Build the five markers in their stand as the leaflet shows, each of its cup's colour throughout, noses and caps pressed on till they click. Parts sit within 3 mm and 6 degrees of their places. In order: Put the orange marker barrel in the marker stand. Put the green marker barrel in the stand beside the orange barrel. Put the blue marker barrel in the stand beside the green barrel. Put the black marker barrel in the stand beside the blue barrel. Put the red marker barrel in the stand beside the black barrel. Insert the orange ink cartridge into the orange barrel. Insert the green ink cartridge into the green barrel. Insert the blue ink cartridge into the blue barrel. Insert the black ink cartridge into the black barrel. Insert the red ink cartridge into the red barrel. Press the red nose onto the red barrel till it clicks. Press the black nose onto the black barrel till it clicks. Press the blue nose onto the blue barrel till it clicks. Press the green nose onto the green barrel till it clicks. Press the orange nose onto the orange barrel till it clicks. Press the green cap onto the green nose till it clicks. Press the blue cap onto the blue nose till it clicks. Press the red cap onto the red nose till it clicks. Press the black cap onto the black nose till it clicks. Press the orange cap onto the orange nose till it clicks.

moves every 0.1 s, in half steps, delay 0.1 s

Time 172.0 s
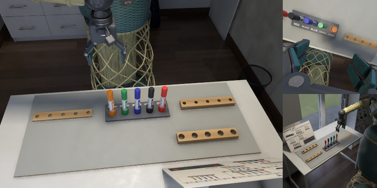C549 R474628398500600500401500489100e354559409

hold
hold
hold
hold
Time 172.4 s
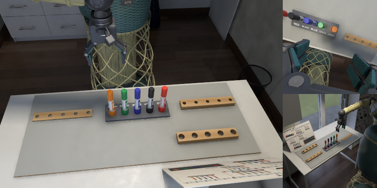C549 R474628398500600500401500489100e354559409

hold
hold
hold
hold
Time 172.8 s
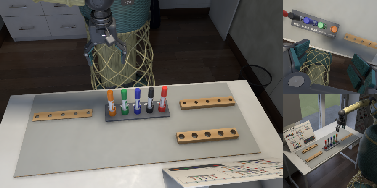C549 R474628398500600500401500489100e354559409

done
